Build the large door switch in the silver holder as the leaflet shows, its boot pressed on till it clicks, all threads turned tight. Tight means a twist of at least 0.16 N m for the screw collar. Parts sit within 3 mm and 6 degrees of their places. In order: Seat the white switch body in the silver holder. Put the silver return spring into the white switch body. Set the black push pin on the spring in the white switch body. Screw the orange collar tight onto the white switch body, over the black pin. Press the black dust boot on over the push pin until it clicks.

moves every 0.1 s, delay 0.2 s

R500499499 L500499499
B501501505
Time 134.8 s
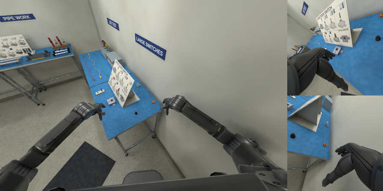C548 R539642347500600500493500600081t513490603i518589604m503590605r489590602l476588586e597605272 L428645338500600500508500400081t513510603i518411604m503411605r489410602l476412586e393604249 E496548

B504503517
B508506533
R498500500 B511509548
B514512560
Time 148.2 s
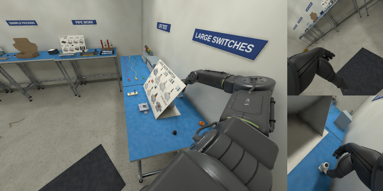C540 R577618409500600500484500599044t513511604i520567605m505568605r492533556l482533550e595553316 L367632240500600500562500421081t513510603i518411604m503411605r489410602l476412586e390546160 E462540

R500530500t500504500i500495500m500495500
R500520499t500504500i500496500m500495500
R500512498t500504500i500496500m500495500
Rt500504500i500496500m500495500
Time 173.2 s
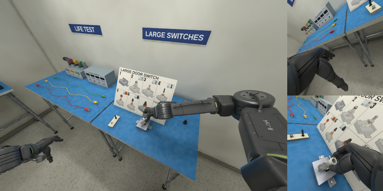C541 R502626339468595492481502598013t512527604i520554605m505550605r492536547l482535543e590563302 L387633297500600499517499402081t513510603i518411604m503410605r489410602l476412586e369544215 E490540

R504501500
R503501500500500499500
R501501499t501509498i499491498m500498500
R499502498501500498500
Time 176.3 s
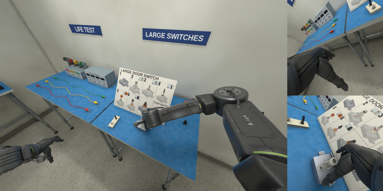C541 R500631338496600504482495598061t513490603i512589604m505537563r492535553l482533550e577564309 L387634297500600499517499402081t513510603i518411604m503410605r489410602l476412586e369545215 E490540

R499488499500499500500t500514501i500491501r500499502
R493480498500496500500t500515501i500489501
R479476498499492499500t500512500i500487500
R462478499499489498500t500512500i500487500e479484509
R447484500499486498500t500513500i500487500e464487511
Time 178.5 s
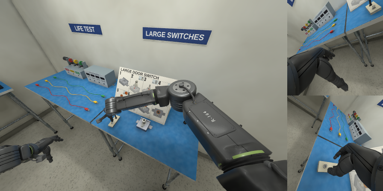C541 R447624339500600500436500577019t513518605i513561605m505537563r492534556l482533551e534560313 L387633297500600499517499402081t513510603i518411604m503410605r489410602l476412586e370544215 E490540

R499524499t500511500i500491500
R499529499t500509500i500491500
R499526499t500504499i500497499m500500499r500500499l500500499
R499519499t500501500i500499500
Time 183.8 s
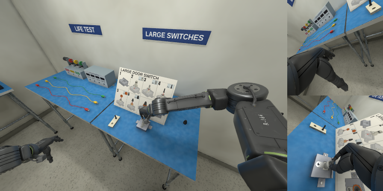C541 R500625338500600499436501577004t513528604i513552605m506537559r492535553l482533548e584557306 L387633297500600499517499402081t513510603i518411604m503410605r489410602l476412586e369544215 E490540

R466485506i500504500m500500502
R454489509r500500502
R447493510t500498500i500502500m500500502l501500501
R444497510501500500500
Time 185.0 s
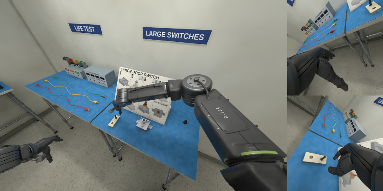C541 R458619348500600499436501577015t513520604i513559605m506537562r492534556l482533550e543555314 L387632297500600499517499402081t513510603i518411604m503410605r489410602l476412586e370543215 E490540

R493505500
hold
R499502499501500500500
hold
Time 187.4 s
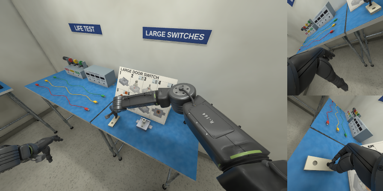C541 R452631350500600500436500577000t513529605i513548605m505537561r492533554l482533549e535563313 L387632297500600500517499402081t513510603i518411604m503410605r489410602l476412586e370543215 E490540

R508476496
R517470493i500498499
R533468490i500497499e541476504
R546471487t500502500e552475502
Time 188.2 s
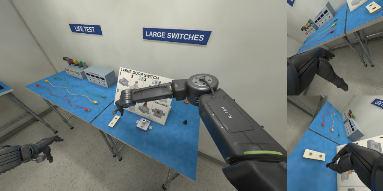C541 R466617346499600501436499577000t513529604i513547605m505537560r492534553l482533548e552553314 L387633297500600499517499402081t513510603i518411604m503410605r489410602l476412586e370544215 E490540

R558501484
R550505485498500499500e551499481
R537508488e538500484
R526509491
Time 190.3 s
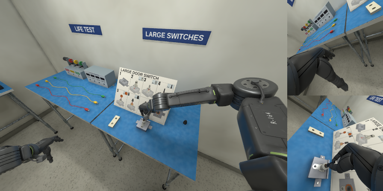C541 R500618338499600499436500577000t513529605i513547605m505537560r492534553l482533548e585552305 L387633297500600499517499402081t513510603i518411604m503410605r489410602l476412586e369545215 E490540

R499508498
R499508498
R499508497
R499508498
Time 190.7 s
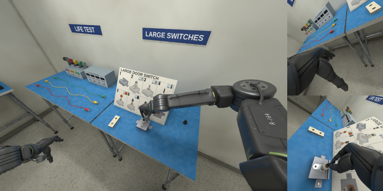C541 R500620339497600499436499577000t513529605i513547605m505537560r492534553l482533548e585554305 L387633297500600499517499402081t513510603i518411604m503410605r489410602l476412586e369545215 E490540

R499508498
R499508498500500500500
R499506497
R499504497
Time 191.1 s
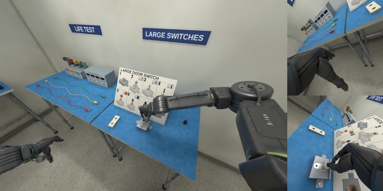C541 R500622339497600499436499577000t513529605i513547605m505537560r492534553l482533548e585556305 L387633297500600499517499402081t513510603i518411604m503410605r489410602l476412586e369545215 E490540

hold
hold
Rt501502499i500498499
Rt501499501i500504501m500500503
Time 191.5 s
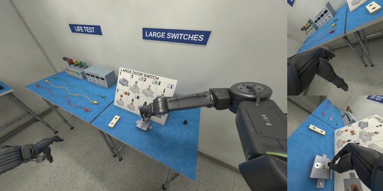C541 R500623338497600499436499577000t513529605i513547605m505537560r492534553l482533548e585557305 L387633297500600499517499402081t513510603i518411604m503410605r489410602l476412586e369545215 E490540

Rt500487502i500515502m499501516
Rt500474502i502525503m498517536r500500501
Rt500467499i505534499m499541541r500500502l500500501
Rt500474497i506526497m501551528
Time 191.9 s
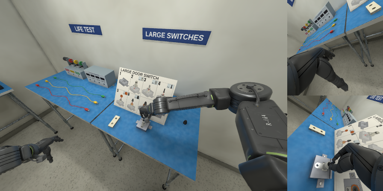C541 R500623338497600499436499577011t513523606i513556607m505536570r492534553l482533548e585557305 L387633297500600499517499402081t513510603i518411604m503410605r489410602l476412586e369545215 E490540

Rt500482496i505516496l500500502
Ri503508498
Rm500506499
hold
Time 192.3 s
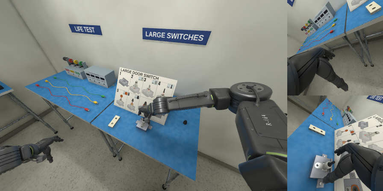C541 R500623338497600499436499577081t513492604i519584606m505586606r492534555l482533550e585557305 L387633297500600499517499402081t513510603i518411604m503410605r489410602l476412586e369545215 E490540

hold
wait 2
R500492498500501500500t500504501i500499500m500498500
R502482496500502500500t500512501i500493500m500493500
R513473490500504500500t500517501i500488500m500487500e517482489
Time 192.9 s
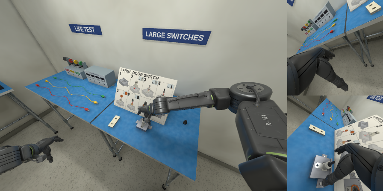C541 R500623338497600499436499577081t513489603i520588605m505589605r492534555l482533550e585557305 L387633297500600499517499402081t513510603i518411604m503410605r489410602l476412586e369545215 E490540

R527471484500506499500t500515501m500487501
R542471482500507499500t500506500i500491499m500488500
R551473485500508499500t500504500m500495500
R557476492499509499500t499500500i500499500m500499500
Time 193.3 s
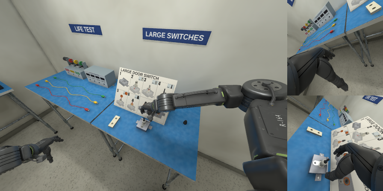C541 R506614336497600499440499580058t513506604i520576605m505576605r492534555l482533550e590552302 L387634297500600499517499402081t513510603i518411604m503410605r489410602l476412586e369545215 E490540

R559480498499509499500t500503500i500499501m501500500l500500499
R560485506499509499500t500501500m500498500
R561490511500509499500i500498500
R561495517500509499500m500498500l501500500
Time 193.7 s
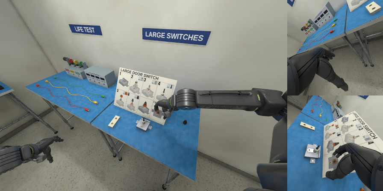C541 R525606334497600499449499586053t513508604i520572605m505573605r492534555l482533550e606550289 L387633297500600499517499402081t513510603i518411604m503410605r489410602l476412586e369545215 E490540

R559498522500509499500
R557502527500509498500
R555506530500509498500
R552510533500509499500e501501496
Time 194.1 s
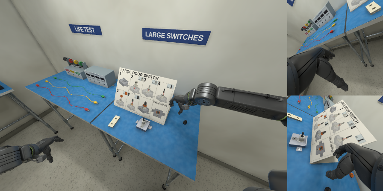C541 R547603341497600499458499591050t513508604i520571605m505571605r492534555l482533550e616553274 L387633297500600500517499402081t513510603i518411604m503410605r489410602l476412586e369545216 E490540

R550513536500510499500e498499504
R546516539501510499500e493498514
R543520541501509498500
R538523544501509498500
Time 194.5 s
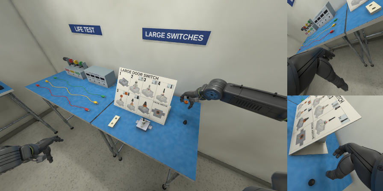C541 R565607353498600499468500595050t513508604i520571605m505571605r492534555l483533550e618554270 L386633297500600500517499402081t513510603i518411604m503410605r489410602l476412586e369545215 E490540

R533527545501509499500
R528530546501509499500
R522532546501509499500
R515531542501509499500
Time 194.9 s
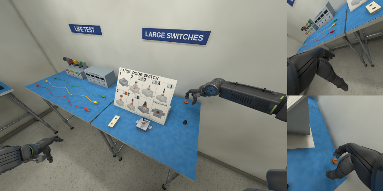C541 R579615369499600499479501598050t513508604i520571605m505571605r492534555l483533550e615554276 L386633297500600499517499402081t513510603i518411604m503410605r489410602l476412586e369545215 E490540

R509528536501508499500
R503522526501506499500
R500516518501504499500
R497510510
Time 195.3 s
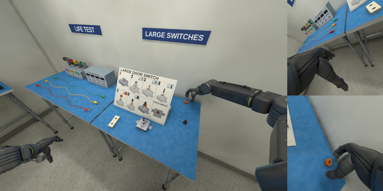C541 R586625384499600499488501599050t513508604i520571605m505571605r492534555l483533550e606557288 L386633297500600499517499402081t513510603i518411604m503410605r489410602l476412586e369545215 E490540

R497506504
hold
hold
R497500496
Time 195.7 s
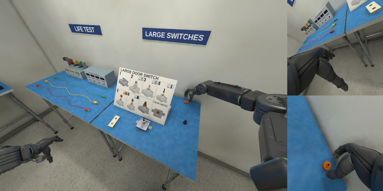C541 R586629389499600500491500600050t513508604i520571605m505571605r492534555l483533550e601560293 L387633297500600499517499402081t513510603i518411604m503410605r489410602l476412586e369544215 E490540

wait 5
R498498496
hold
hold
hold
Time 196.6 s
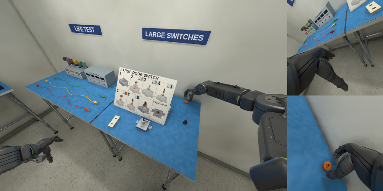C541 R586629389499600500491500600050t513508604i520571605m505571605r492534555l483533550e601560294 L387633297500600499517499402081t513510603i518411604m503410605r489410602l476412586e369544215 E490540

R499509496500501499500t500503500i500497500m500497500
R499519496t500505500i500495500m500495500e485512513
R499524496t500505500i500495500m500495500
R499521496t500505500i500495500m500495500
R498514495t500504500i500495500m500495500
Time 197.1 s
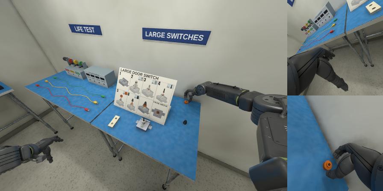C541 R586632389499600500491500600046t513510604i520568605m505568605r492534555l483533550e600561295 L387633297500600499517499402081t513510603i518411604m503410605r489410602l476412586e369544215 E490540

R497508495t500504500i500495500m500495500
R498503495t500504500i500495500m500495500
R498501495t500504500i500495500m500495500
Rt500504500i500495500m500495500
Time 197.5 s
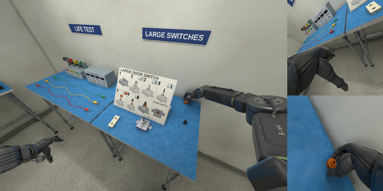C541 R586638390499600500491500600034t513515604i520562605m505562605r492534555l483533550e598563296 L387633297500600499517499402081t513510603i518411604m503410605r489410602l476412586e369544215 E490540

Rt500504500i500495500m500495500
Rt500499500i500501500m500495500
R497497495t500503499i500498499m500498499
R497493493500499499500t501511498i499495499m500496498r500500499l500500499
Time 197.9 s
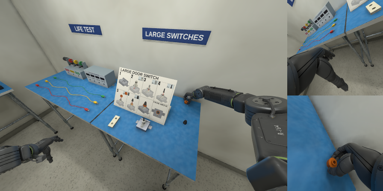C541 R587639390500600500492500600027t513518605i520557605m505557606r492534555l483533550e598564296 L387633297500600499517499402081t513510603i518411604m503410605r489410602l476412586e369544215 E490540

R498486490501497499500t501518496i499492498m500494497r500500497l500500498
R498477484501492499500t501514497i499494499m500495498
R498470477500487500500i499493498m500494498l501500498
R496462469500483500500t501514497r500500498l501500498
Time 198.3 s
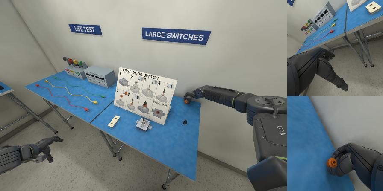C541 R587637389500600500490500600025t513519604i520557605m505555605r492534554l482533549e599563295 L387633297500600499517499402081t513510603i518411604m503410605r489410602l476412586e369544215 E490540

R493457463500479500500t501516496i499491498m499493497r500500498
R488455460500477500500t501518495m499492497r500500498l500500498
R484455459500477500500i499491498r500500498l500500498
R479458459499477500500r500500498
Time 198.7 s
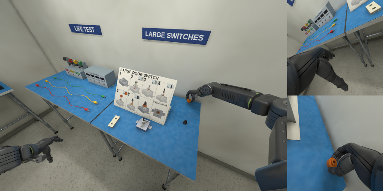C541 R586625381500600501472499596024t513519604i520557605m505555605r492534551l483533546e608559286 L386633297500600499517499402081t513510603i518411604m503410605r489410602l476412586e369544215 E490540

R475461458499476500500i498490497r500500498l500501498
R470465458499476500500
R466469458499476500500
R461473459499476500500r499501499l500501499e501494496
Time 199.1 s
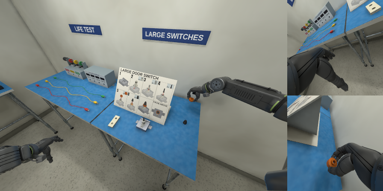C541 R580610368500600501447499585024t513520604i520557605m505555605r492534549l482533544e615556275 L386633297500600499517499402081t513510603i518411604m503410605r489410602l476412586e369544215 E490540

R457477460499476501500e499494501
R453481462499476501500e496493507
R450485464499476500500
R448491467499476500500r500501499
